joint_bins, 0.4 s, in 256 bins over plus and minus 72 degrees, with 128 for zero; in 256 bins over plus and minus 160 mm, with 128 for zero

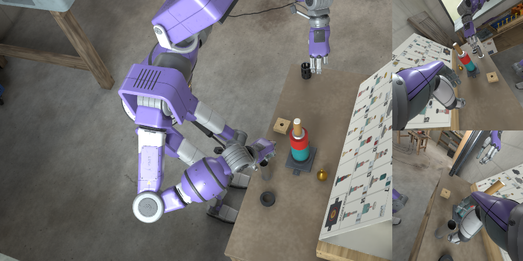R joints 28 59 -20 134 71 -65 -25, 335 -153 128, 1 2 -100, 34 94 3, 58, tips 15 10 124, 24 84 126, 6 83 125, -10 40 66. L joints 94 69 -68 115 103 -63 -34, 433 186 240, 0 0 -100, -26 97 0, 39, tips 15 -20 124, 23 -74 126, 6 -74 125, -10 -40 66. Torso joints 432. Base. Camera 709 -817 1527, -38 42 -82, 91 35 -23

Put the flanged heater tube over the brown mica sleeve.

124 126 125 124 124 133 123 128 128 132 128 128 123 128 128 124 128 128 128 128 128 128 128 128 128 128 128 104 128 128 128 128 128 128 128 128 128 128 128 128 128 128 128 128
